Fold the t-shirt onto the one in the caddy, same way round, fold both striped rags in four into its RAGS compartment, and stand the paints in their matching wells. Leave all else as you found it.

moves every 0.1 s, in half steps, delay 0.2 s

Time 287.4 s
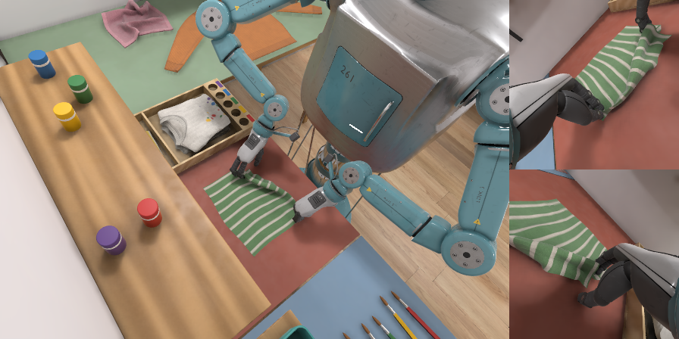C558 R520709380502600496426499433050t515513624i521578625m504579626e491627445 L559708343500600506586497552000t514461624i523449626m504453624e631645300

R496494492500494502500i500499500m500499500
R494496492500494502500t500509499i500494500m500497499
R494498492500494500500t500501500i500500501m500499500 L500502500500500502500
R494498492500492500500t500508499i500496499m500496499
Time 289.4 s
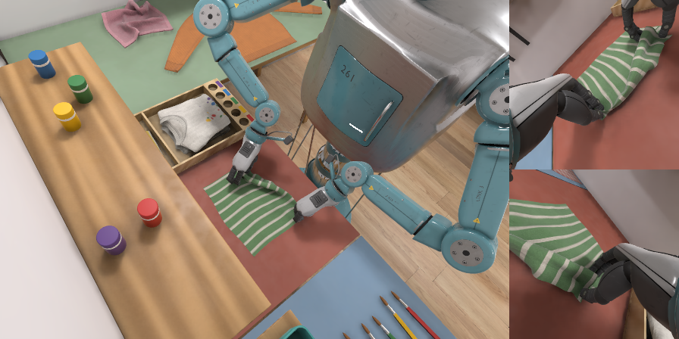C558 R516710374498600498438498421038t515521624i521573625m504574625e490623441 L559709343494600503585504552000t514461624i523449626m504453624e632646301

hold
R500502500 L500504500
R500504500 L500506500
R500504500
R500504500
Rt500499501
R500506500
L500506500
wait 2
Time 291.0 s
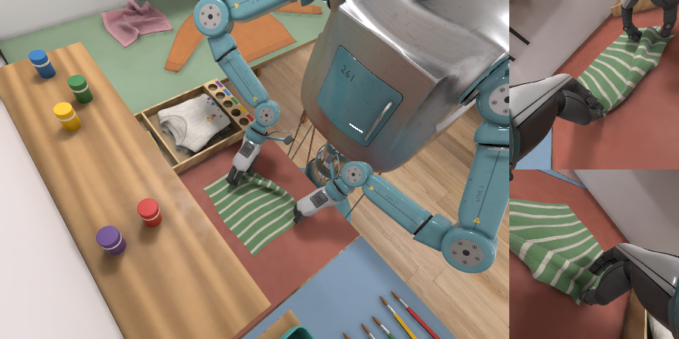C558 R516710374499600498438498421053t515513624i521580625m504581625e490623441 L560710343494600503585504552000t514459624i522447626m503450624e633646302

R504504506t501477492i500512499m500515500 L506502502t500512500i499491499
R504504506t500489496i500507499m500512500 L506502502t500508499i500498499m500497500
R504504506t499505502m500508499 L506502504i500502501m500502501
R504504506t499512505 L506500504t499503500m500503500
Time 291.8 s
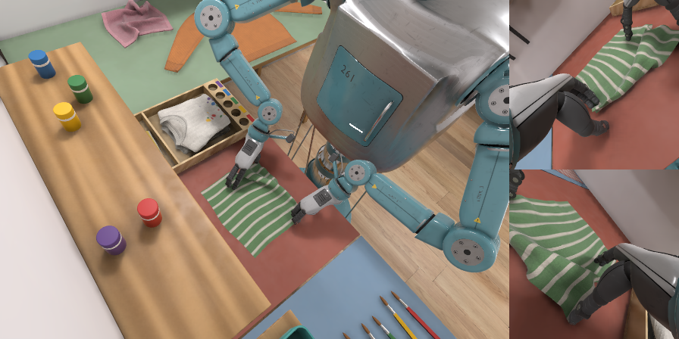C558 R518711377498600498438498421096t515484622i521605624m504610624e491625442 L562710344494600503585503552040t515483624i521428626m504428625e634647302

R504506506t500506502 L500502500t500496500
R504506506m500495501
R504506506
R504506508
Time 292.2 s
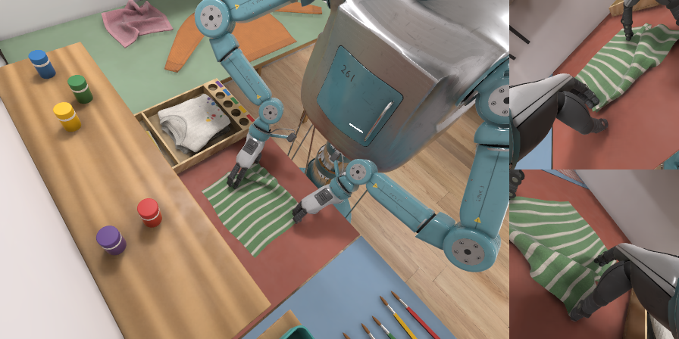C558 R519711378499600498438498421096t515488623i521605624m504608625e491625443 L563710345494600503585503552035t515478624i521428626m504429625e635647302

R504506508m500497500 Lt500498500
R504506508t501501500
R504508508t501500500
R504506508t501499499
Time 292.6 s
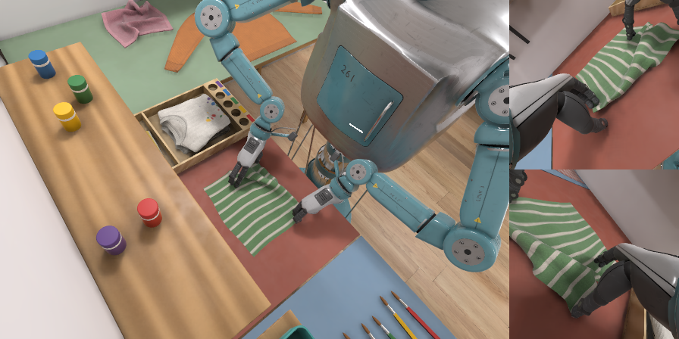C558 R520710379499600499438498421096t515491624i521605624m504605625e491625443 L563710345495600503585503552034t515478624i521428626m504429625e635647302

R504506508
R504506508t501498499
R504506508t501499500m500500501
hold
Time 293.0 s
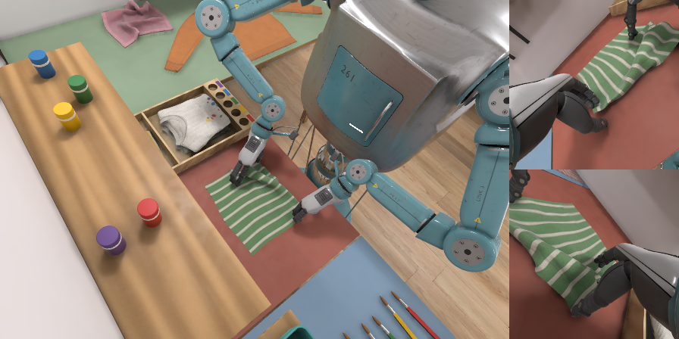C558 R521711380499600499438498421096t515491623i521605624m504605625e491626444 L563710345495600503585503552034t515478625i521429626m504429625e635647302

Rt501501500
Rt501502500
Rm500499500
Rt501503501 Lt501498500
hold
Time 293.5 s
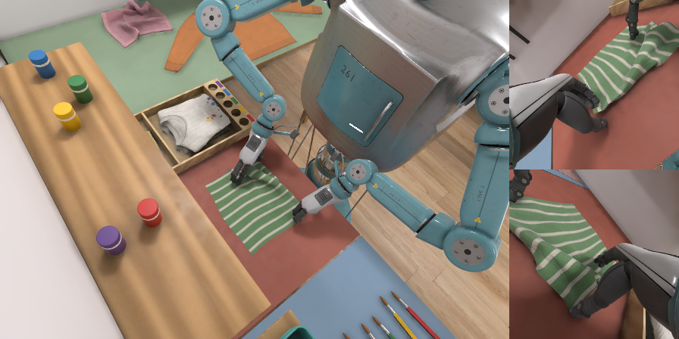C558 R521711380498600498438497421096t516490623i521605624m504606626e491626445 L563710345495600503585503552034t515478625i521429626m504429625e635647302

hold
hold
hold
Rt501502500
hold
Rm500498500
Rt500503501 Lt500499499
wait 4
Rt500502500m499498501 Lt500500501
Li501500499
Lt500501500
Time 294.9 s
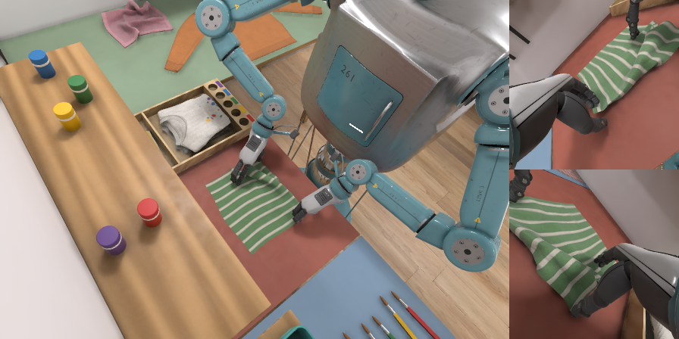C558 R521711381499600499438498421096t516491623i521605624m504606625e491626445 L563710345494600503585503552033t515476624i521429626m504429625e635647302

Lt500501500
Lt500502500
Rm500499500
hold
hold
Lt499502501i499500501
hold
Lt499503500
Lt499503500
hold
Rm501499501
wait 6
Lt500503501
hold
Rm499500500
Rm500500499
hold
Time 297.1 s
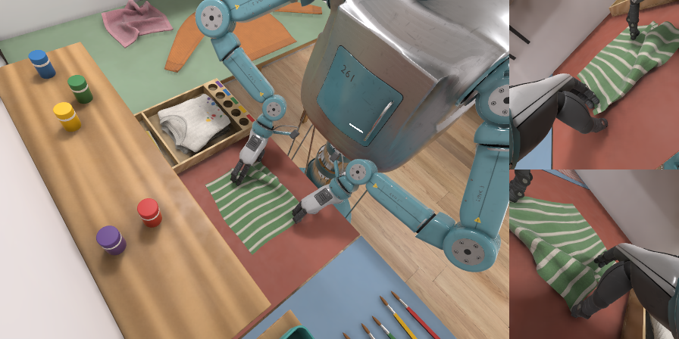C558 R521711381498600498438497421096t516491623i521605624m504606626e491626445 L563710345494600503585503552034t515478625i521429626m504429625e635647302

hold
hold
Rm500500501 Lt500502500
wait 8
Rm500499500
hold
hold
Rm500499501
hold
hold
hold
hold
Lt500503499
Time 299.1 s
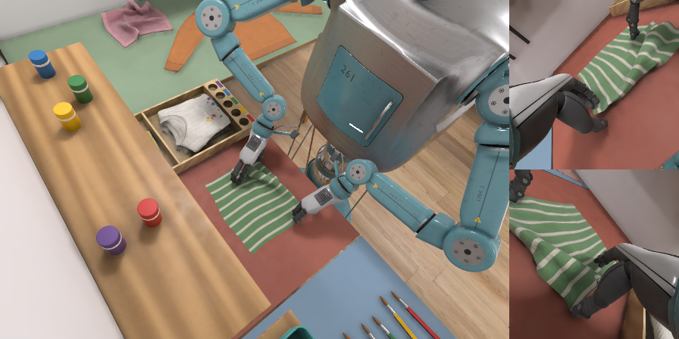C558 R521711381498600498438497421096t516491623i521605624m504606626e491626445 L563710345494600503585503552034t515478625i521429626m504429625e635647302

hold
Rm500499500 Lt500502500
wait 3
Lt501500500
hold
hold
Lt500499500
Lt500499501
hold
hold
Lt501499500
hold
hold
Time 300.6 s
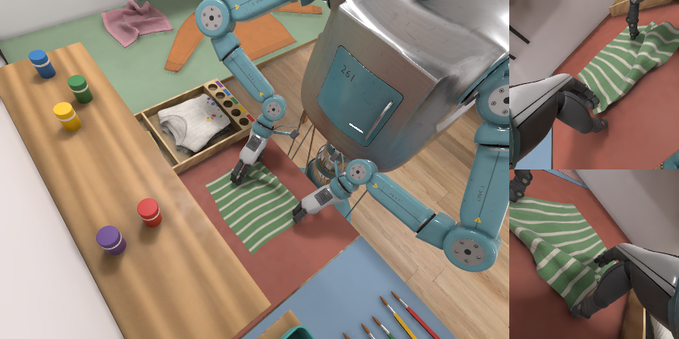C558 R521711381498600498438498421096t516491623i521605624m504606625e491626445 L563710345495600503585503552035t515478625i521429626m504429625e635647302

Lt501498500
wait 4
Lt501498499
hold
hold
hold
Rt499502500
Rm500500499
hold
Lt499500500
Rm500499500
Rm500499501 Lt499501500
Rt500501501 Lt499501501
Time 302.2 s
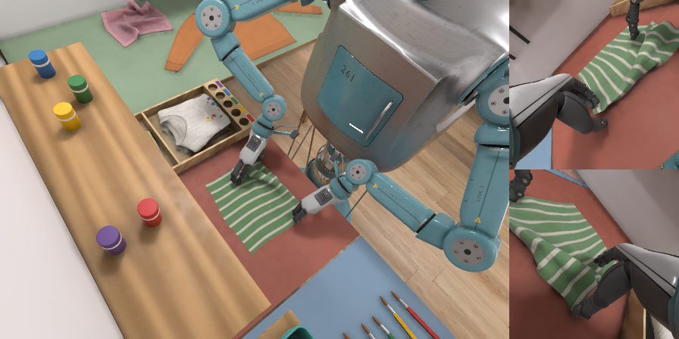C558 R521711381499600499438498421096t515491622i521605624m504606625e491626445 L563710345494600503585503552033t515477624i521429626m504429625e635647302

hold
Rm500499501
Rt500502500
Lt499502500
hold
R500500500t500512503i500496501m500496500
R498496500t500512502i500491501m500490500
R498492500500502500500i500488501m500488500
R498490500500506498500t500504500i500488500m500488500 Lt499502500
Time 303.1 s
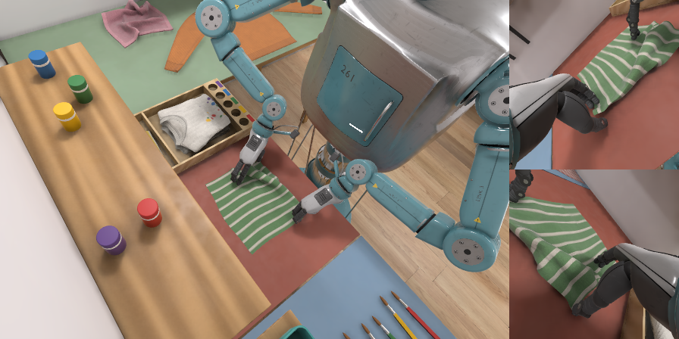C558 R521710381499600499438498421093t515496624i521603625m504603625e491626445 L563710345494600503585503552033t515477624i521429626m504429625e635647302

R498488500500508498500t500502500i500491500m500490500
R498490500500510500500t500502500i500496500m500495500
R498492500500510500500t500503500i500497500m500497500
R498496500500510500500t499500500i500500499 Lt500502500
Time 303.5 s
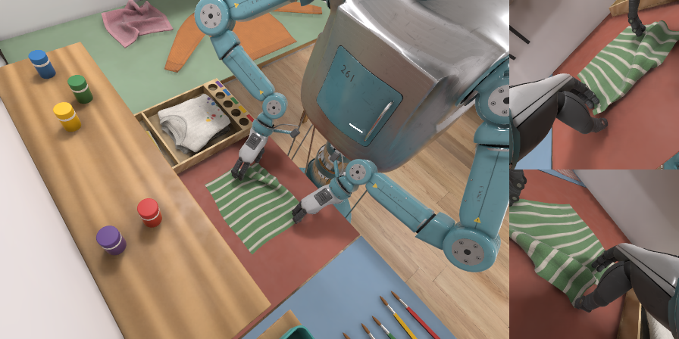C558 R521708381499600499435499424071t516503625i521588626m504589625e491625445 L563710345494600503585503552034t515477624i521429626m504429625e635647302

R496498500502510500500t500510500i500493500m500495500
R496500500502512500500t500501500i500499500m500499500
R498498500500512500500i500501500
R498498502500512500500i500503500
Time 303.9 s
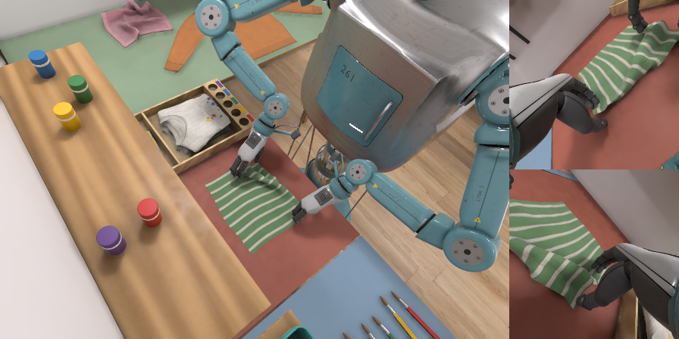C558 R520707381499600500429499429061t515509625i521585625m504586625e491626445 L563710345494600503585503552034t515478624i521429626m504429625e635647302

R496500502500510500500
R496502500500510500500e502502492 Lt499502501
R496504500500512500500
R498506500500510500500
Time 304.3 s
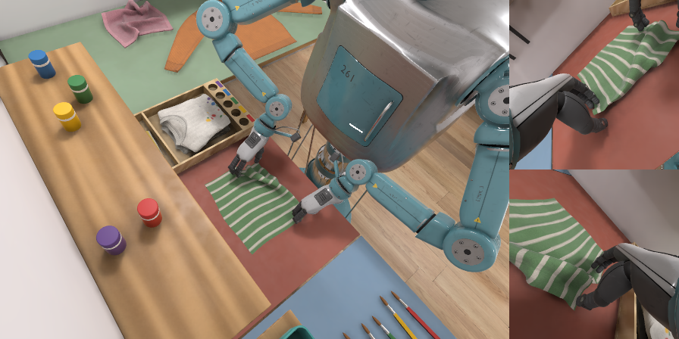C558 R519707381499600499423499436065t515507625i521587625m504587625e492627445 L563710345494600503585503552034t515478624i521429626m504429625e635647302

R500508500500508500500
R500510500
R498510498
hold
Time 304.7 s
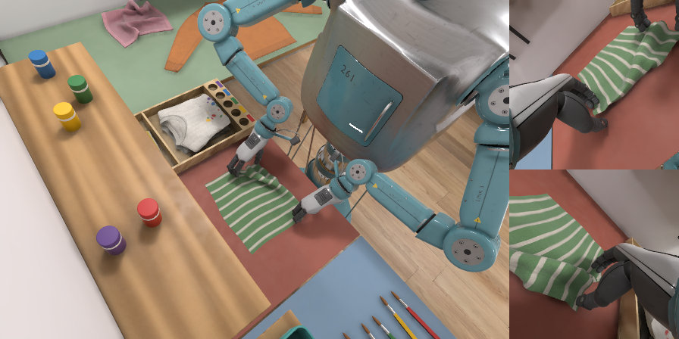C558 R519709381499600500419499441065t515507625i521587625m504587625e493629443 L563710345494600503585503552034t515478625i521429626m504429625e635647302

R500502500
Lt499503500
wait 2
R500504500
R500506500 Lt500502500
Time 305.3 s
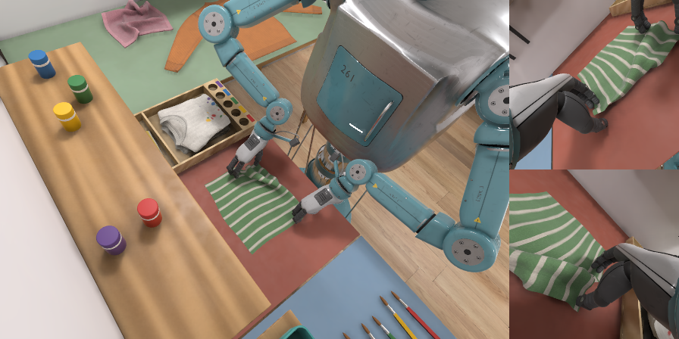C558 R519710381499600500419499441065t515507625i521587625m504587625e493630443 L563710345494600503585503552034t515478625i521429626m504429625e635647302

R500506500
R500508500
Rt500501500
Rm500501500
R502506502
hold
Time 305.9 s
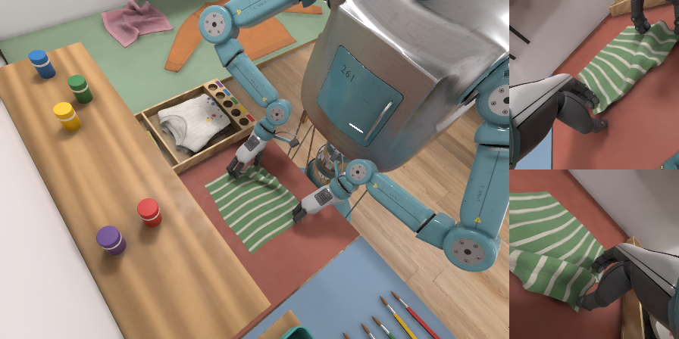C558 R519710381499600500419499441066t515506624i521587625m504587625e494630443 L563710345494600503585503552034t515478624i521429626m504429625e635647302

R500506502
Rt501501500 Lt500501500
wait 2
R500506502t501497500i500504500m500505501
R502506504500498500500t501490500i500510500m500512500
R502506506500496500500t501482499i500515500m500520500
R502508508500494500500t501478496m501524498
R502506508500494500500t501482495i500507499m501520498
R502506506500494500500t501489495i500504499m501513498
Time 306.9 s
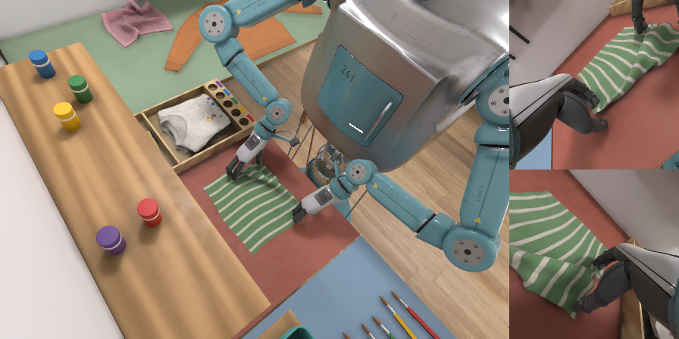C558 R519710382499600499420499440093t515493624i521601626m504601625e493630444 L563710345494600503585503552034t515478624i521429626m504429625e635647302

R502504504500494500500t500496498m500506499
R502504506502494498500t499504502i500502499m499494501
R504504506502494498500t499507503m499490502
R504504506t499507503m499489502
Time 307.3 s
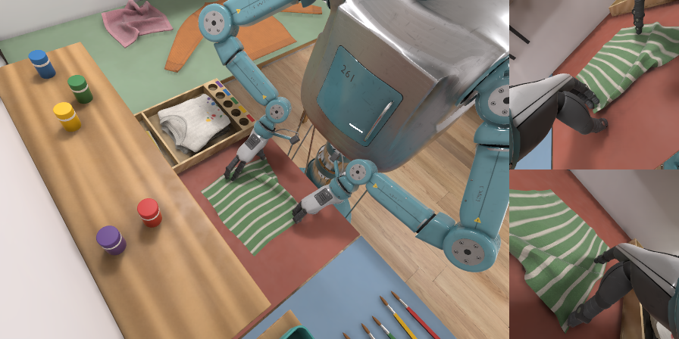C558 R520711383499600499423499436096t516480619i521605624m505618623e493630445 L563710345494600503585503552034t515478624i521429626m504429625e635647302

R504506508500496498500m500490502
R502508508502494498500t500504502i501503499m500491502
R502508508502494498500i501504499
R504508508502494498500t499504501i501505498m501492502
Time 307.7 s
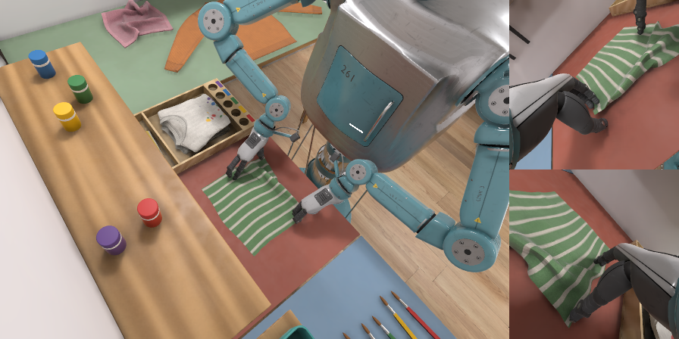C558 R520711383499600499425498434096t516486622i521603625m504610624e493629446 L563710345494600503585503552034t515478624i521429626m504429625e635647302

R504508510502494498500i500502499m501492502 Lt499501501
R504508510502494498500m501492502
R504508508502494498500i499499501
R504508508t498501500
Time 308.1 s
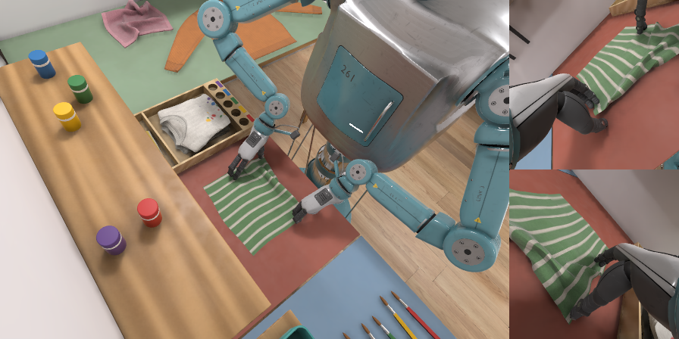C558 R521711384499600499428498430096t516489623i522607624m504607625e492628447 L563710345494600503585503552034t515478624i521429626m504429625e635647302

R502508508502496498500
R502508508m500494501 Lt500501500
Rt499500500
Rt499499500
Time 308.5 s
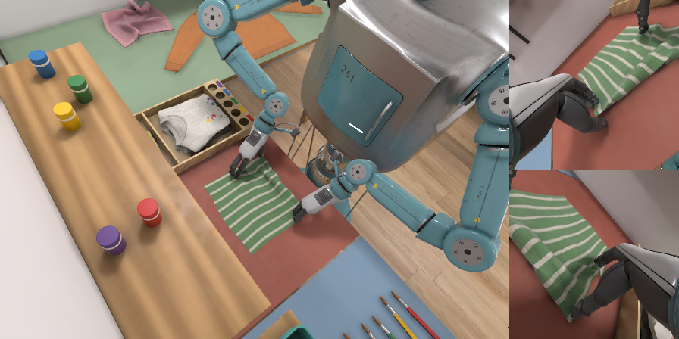C558 R521710385499600499430498428096t515489623i521604625m505606625e492628448 L563710345494600503585503552034t515478625i521429626m504429625e635647302

Rm500495501
Rt500500499m500496501
Lt500501499
hold
Rt501501500
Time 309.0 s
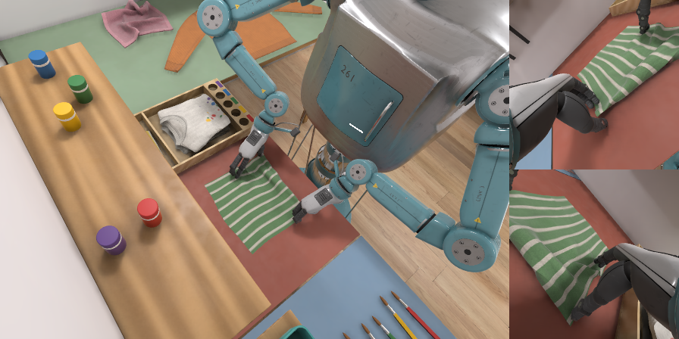C558 R521710386499600499431498428096t514488623i521604625m504605625e492628449 L563710345494600503585503552034t515478625i521429626m504429625e635647302

Rt501503501m499497501
Rt501504502
Rt501505502
R500506502t502504501 Lt500500501
hold
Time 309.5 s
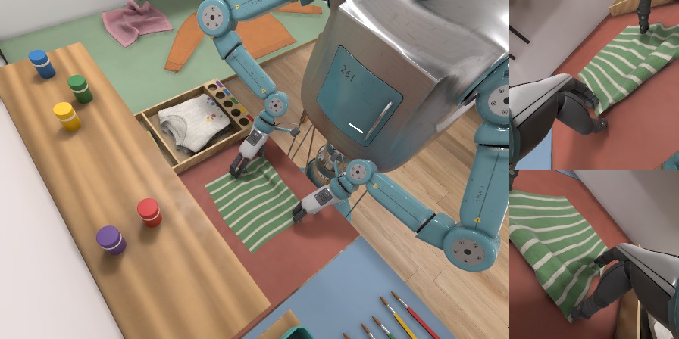C558 R521711386498600498431498428096t515490623i521604625m504606625e492628449 L563710345494600503585503552034t515478624i521429626m504429625e635647302

Rt502503500m500497501
Rt501501500
hold
hold
Rm500498501
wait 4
Rm500499500
Rt499500499
hold
Rt499501500
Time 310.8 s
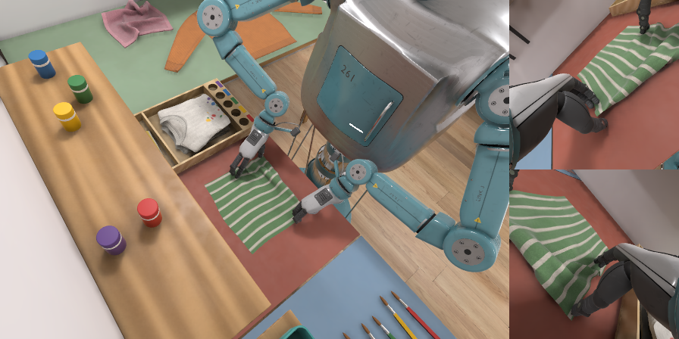C558 R521710386499600499431498428096t516492623i521604625m504606626e492628449 L563710345494600503585503552034t515478625i521429626m504429625e635647302

hold
hold
Rt500501501
Rm500499501
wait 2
Lt500501500
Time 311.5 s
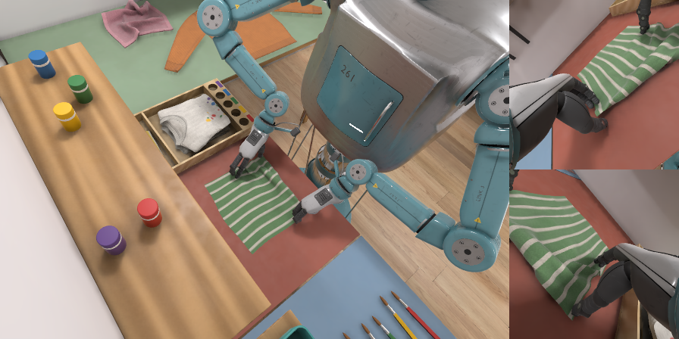C558 R521710386499600499431498428096t516493624i521604625m504606625e492628449 L563710345494600503585503552034t515478625i521429626m504429625e635647302

Rt500499499
hold
hold
Rt500501500
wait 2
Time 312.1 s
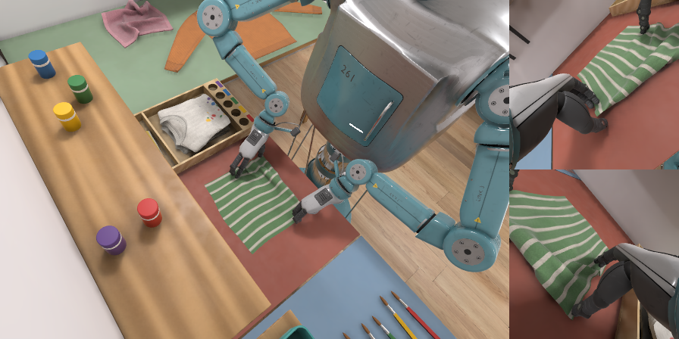C558 R521710386499600499431498428096t516493623i521604625m504606625e492628449 L563710345494600503585503552034t515478624i521429626m504429625e635647302

hold
hold
Rm500500501
Rt501501501
hold
Rm500499500
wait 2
Rt501500500
Rt500499499
hold
